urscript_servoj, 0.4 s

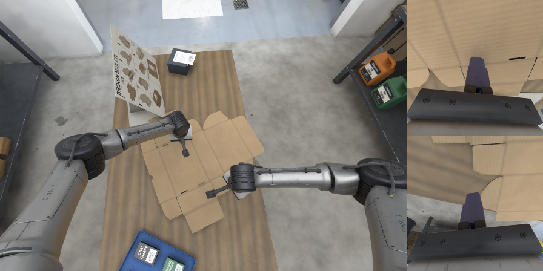R joints 55 34 -103 119 48 -78 146, 311 -106 944, 0 0 -100, 81 59 0, 0. L joints 54 21 -93 68 62 -65 62, 520 120 859, -1 0 -100, -14 99 0, 0. Torso joints 543. Base. Head 3 68. Camera 217 3 1667, 38 2 -93, 6 -100 0
servoj([0.9543, 0.6004, -1.7993, 2.0711, 0.8325, -1.3548, 2.5543]) # right
rq_move(255) # right
servoj([0.9397, 0.3582, -1.6153, 1.1813, 1.0901, -1.1267, 1.0904]) # left
rq_move(255) # left
set_torso([0.543])
set_base([0.000, 0.000, 0.0000])
set_head([0.0580, 1.1833])

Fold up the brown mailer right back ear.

servoj([0.7821, 0.5238, -1.8418, 1.8562, 0.6667, -1.2264, 2.6764]) # right
servoj([0.9082, 0.3229, -1.6159, 1.0937, 1.0806, -1.0768, 1.0566]) # left
rq_move(254) # left
set_torso([0.544])
